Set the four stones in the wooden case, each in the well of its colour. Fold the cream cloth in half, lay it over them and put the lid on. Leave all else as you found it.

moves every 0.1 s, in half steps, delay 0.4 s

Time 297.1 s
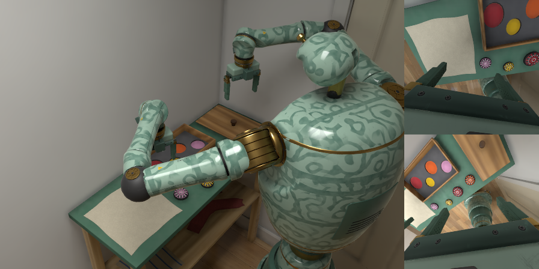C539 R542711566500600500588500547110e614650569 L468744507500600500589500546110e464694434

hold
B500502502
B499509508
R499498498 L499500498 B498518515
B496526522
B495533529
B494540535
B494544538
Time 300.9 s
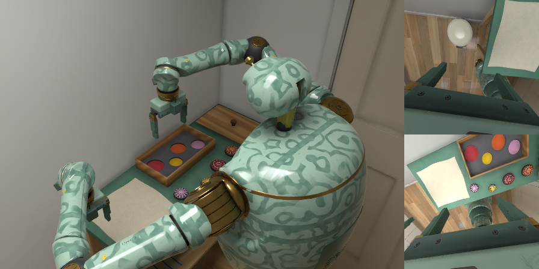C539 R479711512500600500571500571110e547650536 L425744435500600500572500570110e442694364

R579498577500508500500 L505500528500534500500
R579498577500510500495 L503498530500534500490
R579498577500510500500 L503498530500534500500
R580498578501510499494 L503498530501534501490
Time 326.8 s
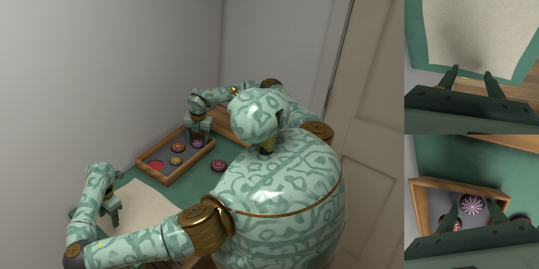C539 R502776578500600500597500476071e571700562 L429775469500600501576501435060e431723396

R560502412499492499500e559504508
R560508412499494499500e548508505
R557512417499494499500
R545516434499494499500
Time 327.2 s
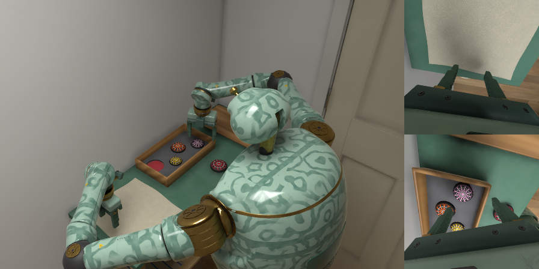C539 R509769568499600501598501479090e582695564 L429775469500600501576501435060e431723396

R530520456
R516514477497498500500
hold
hold
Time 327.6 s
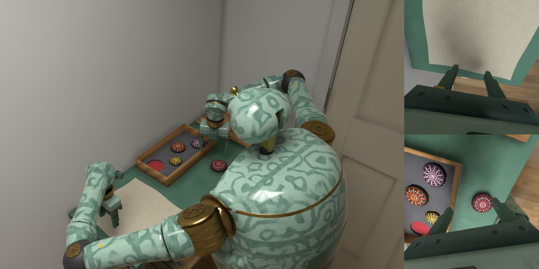C539 R522771549499600501599501485090e590696564 L429775469500600501576501435060e431723396

hold
R499518499
R501536499
R501548499
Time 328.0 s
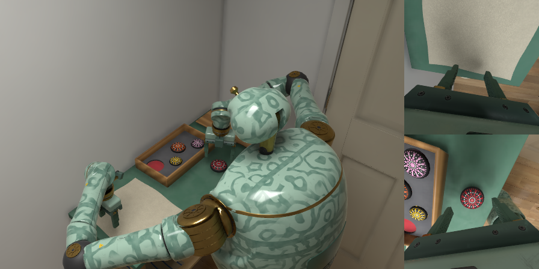C539 R524773547499600500599501485090e592697564 L429775469500600501576501435060e431723396

R500548500
R500538500
R501524499500500500490
R501512499
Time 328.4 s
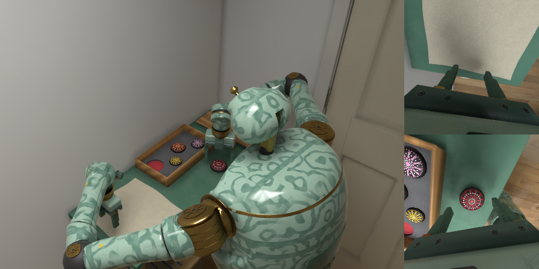C539 R524779546500600500599500485090e591701564 L429775469500600501576501435060e431723396

R500506500
hold
hold
R501498499501500501481
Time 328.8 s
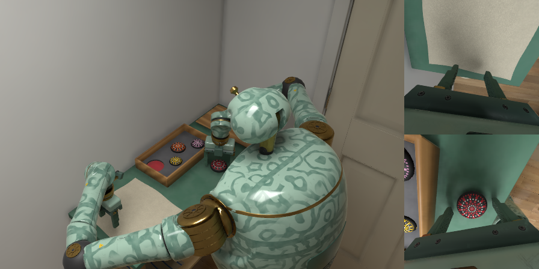C539 R524785546500600499599500485080e589704564 L429775469500600501576501435060e431723396

hold
R501498499500500500500
hold
hold
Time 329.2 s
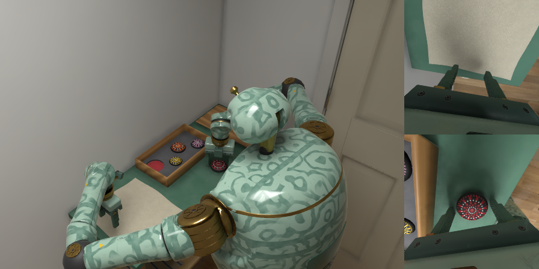C539 R524786546499600500599501485067e589704564 L429775469500600501576501435060e431723396

R500498500500500500490
hold
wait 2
R501476499
R499450499
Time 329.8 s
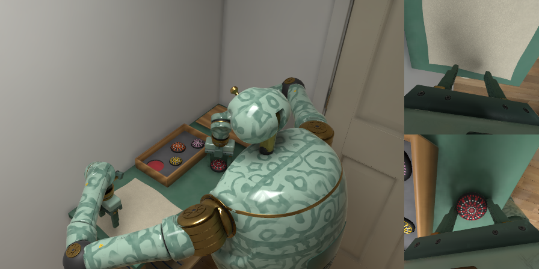C539 R524786546499600500599501486067e589704564 L429775469500600501576501435060e431723396

R487422498
R470414497
R439434496
R411464495
R394486494
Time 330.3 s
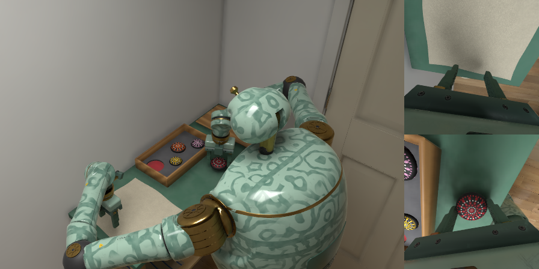C539 R523777546499600500599501485067e590700564 L429775469500600501576501435060e431723396

R391496494
R391500494
R391500494
R390500496
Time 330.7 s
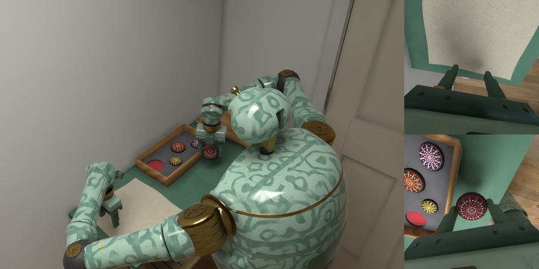C539 R506768546500600499599500485067e575695563 L429775469500600501576501435060e431723396

R390502496
R391504494
R398506496
R418512497
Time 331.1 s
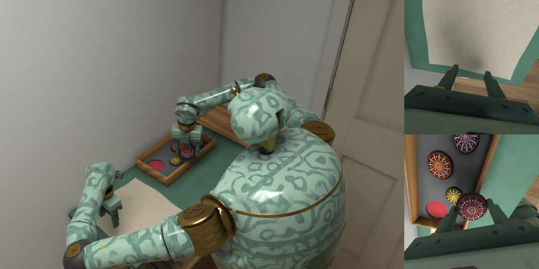C539 R484768545500600499599499485067e554697555 L429775469500600501576501435060e431723396

R443516498
R472512499
hold
hold
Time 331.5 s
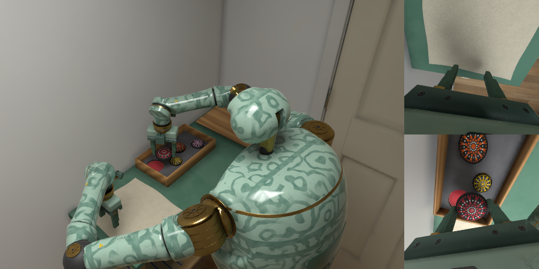C539 R465769544500600499599499485067e534701539 L429775469500600501576501435060e431723396

hold
hold
R501522501
R501544501
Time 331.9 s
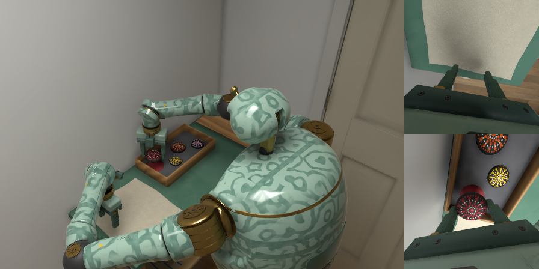C539 R460771544500600500599500485067e531703535 L429775469500600501576501435060e431723396

R501550499
R500538500
R501528499
R501518499
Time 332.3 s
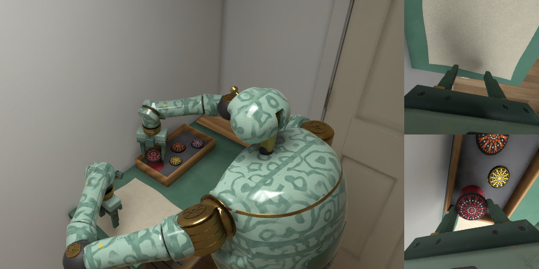C539 R460774544500600500599500486067e530706534 L429775469500600501576501435060e431723396

R500510500
R500502500500500500510
R501498499500500500508
R501498499
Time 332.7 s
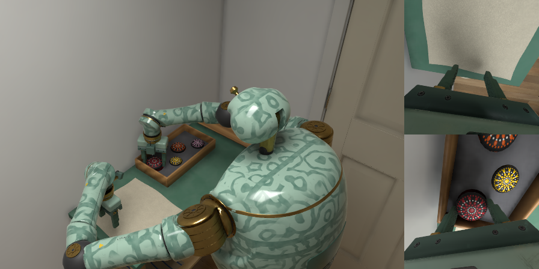C539 R460782544500600500599500486067e529710532 L429775469500600501576501435060e431723396

hold
hold
hold
hold
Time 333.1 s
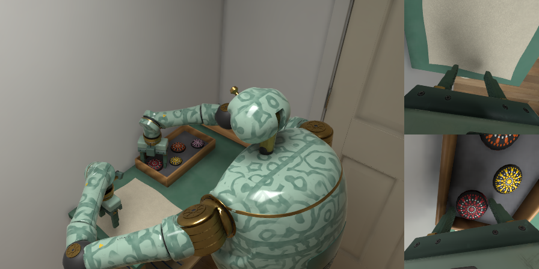C539 R460783544500600500599500486075e529710532 L429775469500600501576501435060e431723396

hold
R500480500 L500502500
R501460499500502500496 L500506500
R502436487500510500500 L501510499
R503426470500518500492 L503514500500498500500
R504446439500526500500 L503516500
R506478410500534500496 L501518499
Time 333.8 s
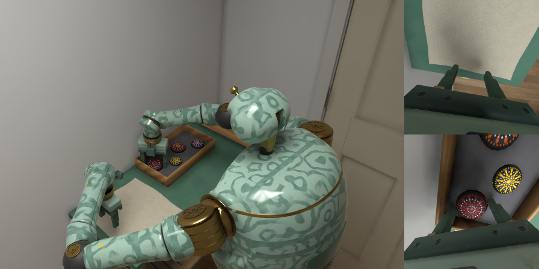C539 R460779544500600500599500485072e530708533 L429776469500600501576501435060e431723396

R507498396499538499500 L501520499
R507506393499538499500 L500518500
R507522398499536499500 L501518501
R505542411500536500500 L501518501
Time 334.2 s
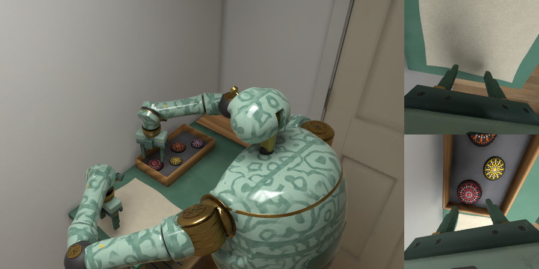C539 R460769535499600500596501471060e532700536 L429779469500600501577500436060e432725396

R504562439499530501500 L501518499
R503572465499520501500 L500514500
R502558485 L501508501
R502536490500502500500 L501504501
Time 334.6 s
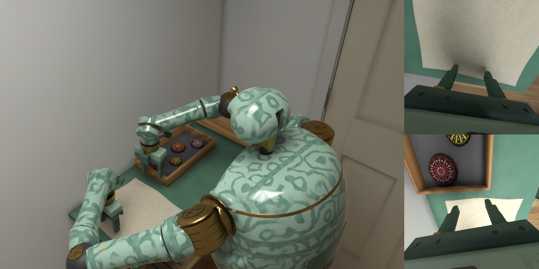C539 R461772514500600500585500447060e529703532 L430783470500600501576500436060e433727396

R500516494 L501502499
hold
hold
hold
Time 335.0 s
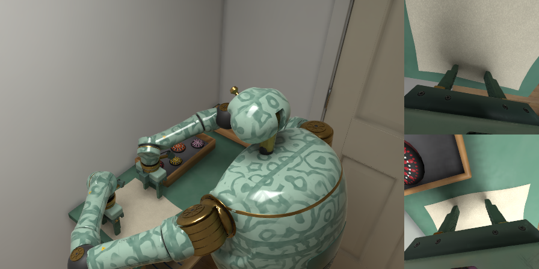C539 R461785507500600500577500436060e528711529 L429786470500600501576500436060e433728396

R501500501 L501500499
R501504501 L501502499
R501506499 L501506499
R501506499
R501508499 L501506499
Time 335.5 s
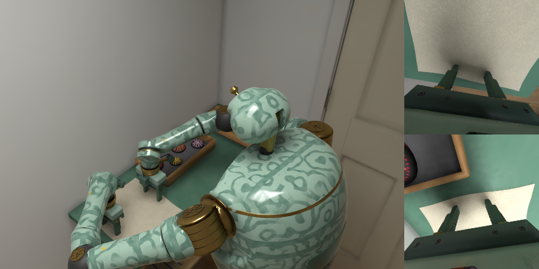C539 R461786507499600500577500437060e528711529 L429786470500600501576501436060e433728396

hold
R501506499500500500490 L501506499500500500490
hold
hold
hold
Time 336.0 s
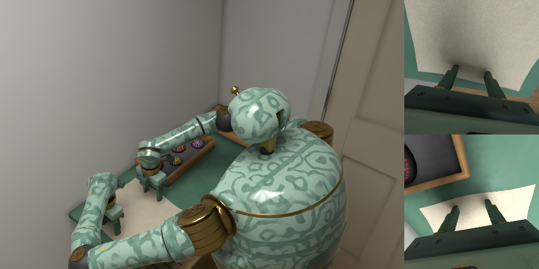C539 R461786507500600500577500437059e527711529 L429786470500600501576501436060e433728396

R500506500500500500490 L500506500500500500490
hold
R499506501501500501490 L499506501500500500490
hold
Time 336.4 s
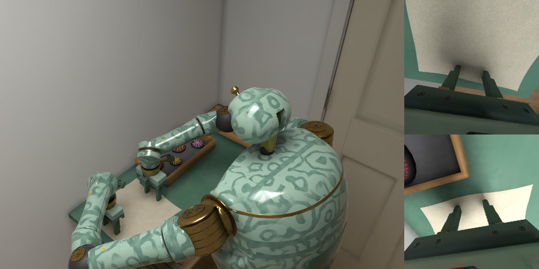C539 R461786507500600500577500436050e527711529 L430786470500600501576501436051e433728396

R499506501500500500490 L499506499500500500490
R499506501500500500490 L500506500500500500490
R500506503500500500490 L501506499500500500490
R499506501501500501490 L500506497500500500490
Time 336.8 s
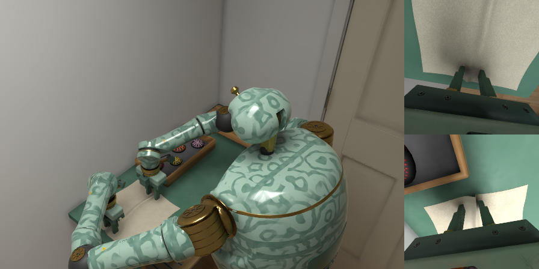C539 R461786506500600500577500436032e528711529 L430786470500600501576501436032e433728397

R500506500501500501493 L500506497500500500493
R501504501500500500493 L501506499497500500493
R500506503500500500500
L501506499499500499495
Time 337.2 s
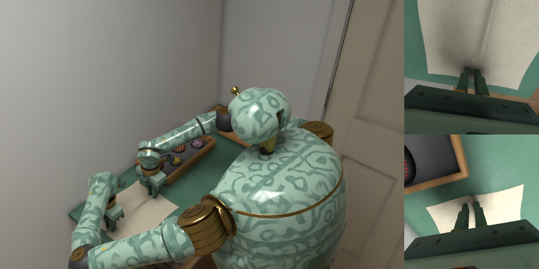C539 R461786506500600500577500436013e527711529 L429786470499600501577501436014e433728396

hold
L501506499500500500500
hold
hold
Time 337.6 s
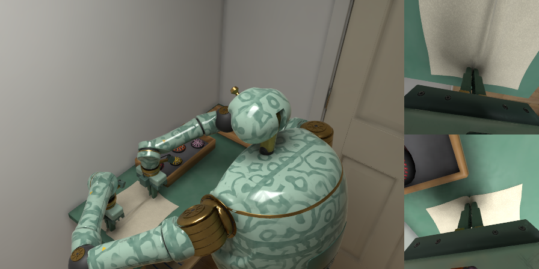C539 R461786506500600500577500436004e527711529 L430786470499600501577501436002e433728397

R500500503 L501502499
R500498503 L501498499
R500496503500500500495
hold
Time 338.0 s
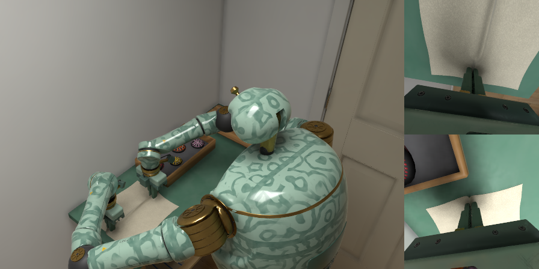C539 R461786506500600500577500436004e527711529 L430786470499600501577502436002e433728396

hold
hold
hold
hold
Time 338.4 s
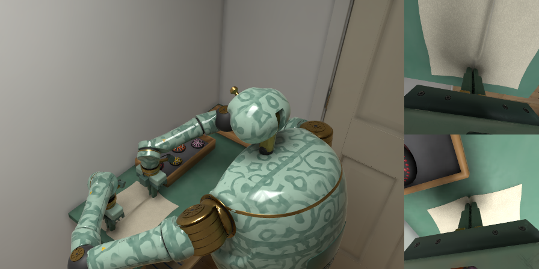C539 R461786507500600500577500436002e528711529 L430786470499600501577501436002e433728396

R500484500 L501482501
R500464500 L501462501
R499442499 L501442501
R502430496 L504430502
R500414497 L503414500
R501402499500500500500 L503402500
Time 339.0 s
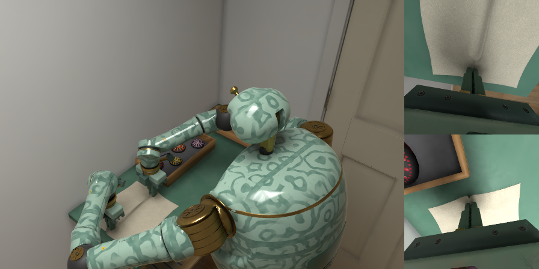C539 R461783507500600500577500436002e528709530 L430782470499600501577501436002e432726396

R501396499501500501500 L501396501500502500500
R503396503503500503500 L503396506503502503500
R508402520505500506500 L508400520505500506500
R513412540508500509500 L514410539508498509500
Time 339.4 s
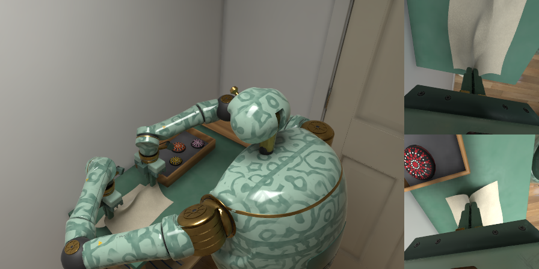C539 R461763507499600500577501436002e528698532 L430763470499600501577501436002e430718397

R522434565511498512500 L523434566509500513500
R528458586509498513500 L528458586509500513500
R530482597509500513500e560496559 L532482596511500512500
R533496600511500512500 L533494600511500512500
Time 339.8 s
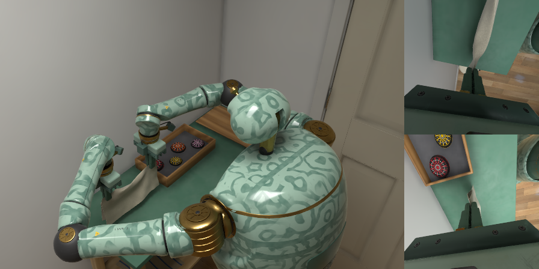C539 R462745511495600504577507436002e533685535 L431745474495600505577507436002e428706401

R531502599511500512500 L531502599512500513500e519516589
R532502599511500512500 L533502600512498513500e525518589
R530504600511500512500 L534504599512498513500
R531502602511500512500 L533504600512500513500
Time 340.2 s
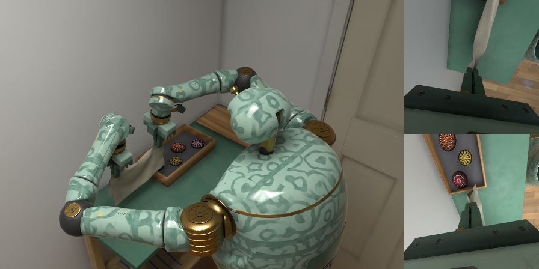C539 R468740530485598511576518438002e545682547 L438740493486598511575517437002e429704418

R533502600511500512500 L531504599512500513500
R531502599511500512500 L531504599512500513500
R531502599512500513500 L533504600512500513500
R531502599511500515500 L533504600512500513500
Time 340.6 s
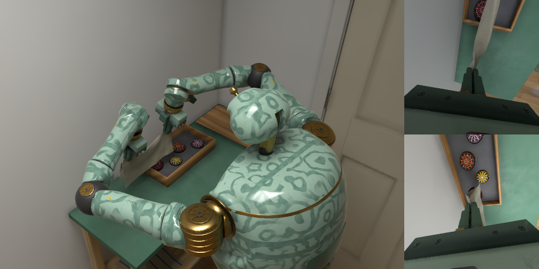C539 R474741551477596518574529440002e558684555 L444740514478596518574529439002e435706436

R532502596509498513500 L532504596512500513500
R528502589510498510500 L529504587511500512500
R523500569508500509500 L523504569510500510500
R517500547507500507500 L517502547507500507500
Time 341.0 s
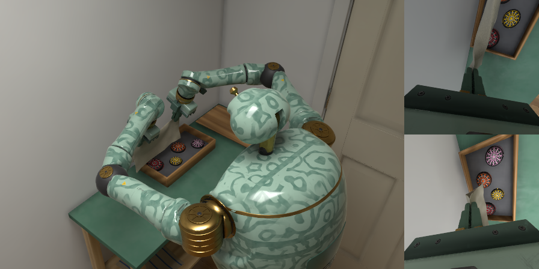C539 R481741571469591525571540443002e571687561 L451741534469592525571539442002e446707453

R508498523 L508500523
L501500507
hold
L499500499501500501500
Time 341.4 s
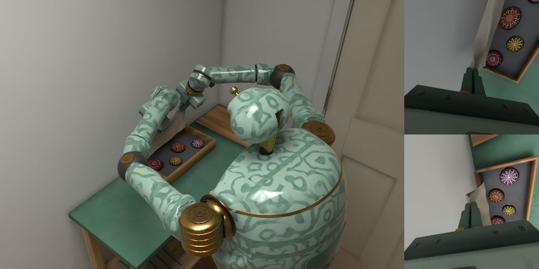C539 R486742587463588530569548446002e579690563 L457741549463588529568547444002e458707464

hold
hold
hold
hold
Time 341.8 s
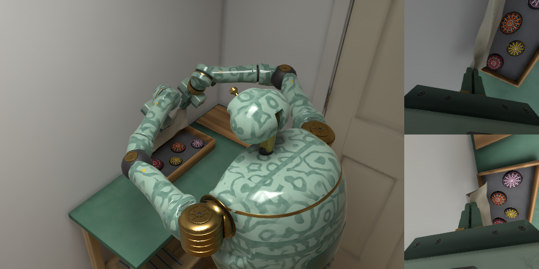C539 R486742587462588530569548446002e579690563 L457741550463588530568548445002e458707464

hold
hold
hold
hold
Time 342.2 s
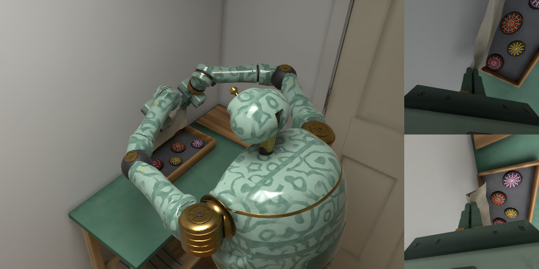C539 R486742587462588530569548446002e579690563 L457741550462587531568549445002e458707464

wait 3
R499518501 L500518500
R499538501 L499538501
R500554500 L500554500
R504554496 L504556496
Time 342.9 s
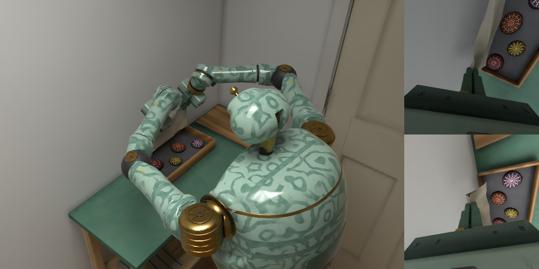C539 R486742587462588530569548446002e579690563 L457741550462587531568548445002e458707464

R516552488501500501500 L515552486
R523548481503500503500 L525548480503500503500
R531544477503500506500 L531544477
R534542474 L532542476503500503500
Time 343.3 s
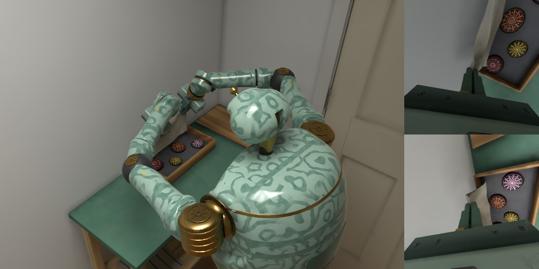C539 R486753587462588530569548446002e579695563 L457753550462587530568548445002e459712463

R534540474503500503500 L532540473504500504500
R532540473504500504500 L532540473504500504500
R532542473504500504500 L532540473501500504500
R532542473504500504500 L534540474501500504500
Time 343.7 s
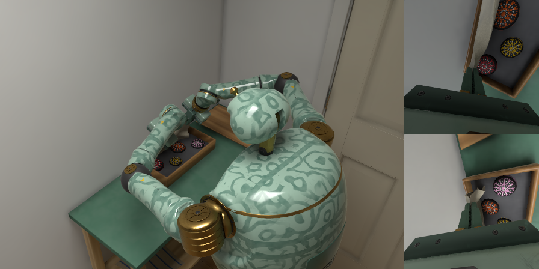C539 R492762583460586531568551447002e585700564 L462761546461586532567551446002e457719460

R534540474503500503500 L534540474504500504500
R531536474501500504500 L531538474504500504500
R525530480501500504500 L525532480
R519524485503500503511 L519522485501500501511
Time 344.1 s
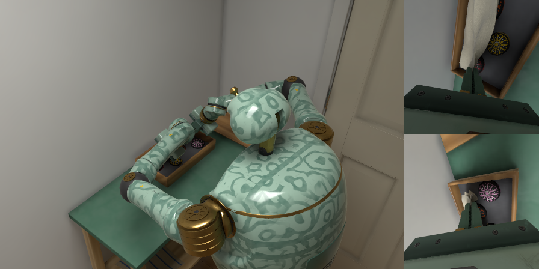C539 R498770578458584534566554448002e592704564 L469770540458584534565554447002e457725458

R512512492 L512510492501500501500
R506502495
hold
hold
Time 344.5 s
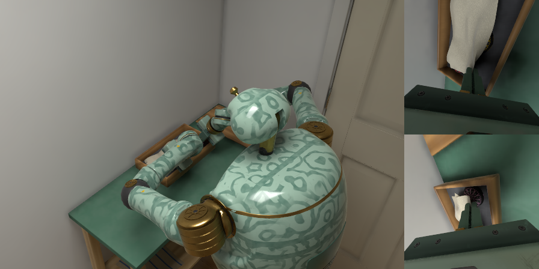C539 R504777573455582535565557449011e596708564 L474776536457583536564556448013e457730456

hold
R500498500
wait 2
R509482492 L507486493
R520464484500502500503 L513472488
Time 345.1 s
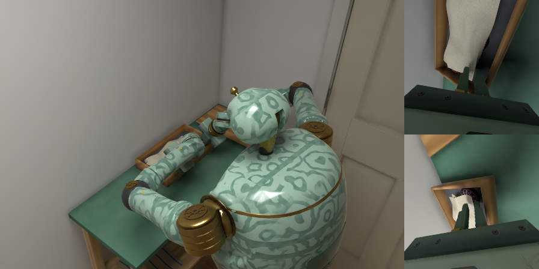C539 R504777573455582535565557449013e597708564 L475777536456582536564557448013e457730456

R533444477499504499500 L522458482
R543436482493506495514 L525450477499500499504
R552450515486514491500 L515448469493500493500
R557472553481520485514e536472494 L500454462486500485505
R558490577475524482500e523476495 L476470459482500478500
